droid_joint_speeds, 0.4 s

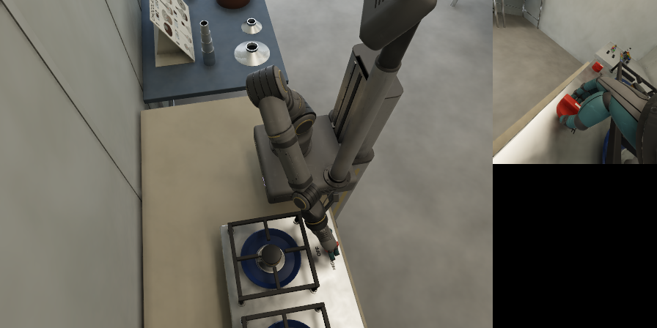R joints -17 27 68 136 124 -1 -139, 25 379 132, -26 -2 -97, -11 99 0, 33, tips 14 16 104, 18 62 106, 4 61 105. Torso joints 580. Base. Camera 312 641 1181, -7 -49 -87, -98 17 -2

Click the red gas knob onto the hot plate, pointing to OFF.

[-0.16, 0.01, -0.19, -0.02, -0.03, 0.07, 0.00, 0.77, 0.000, 0.000, 0.000, 0.000, 0.000, 0.000, 0.000, 0.000, 0.000, 0.000, 0.000, 0.000, 0.000]
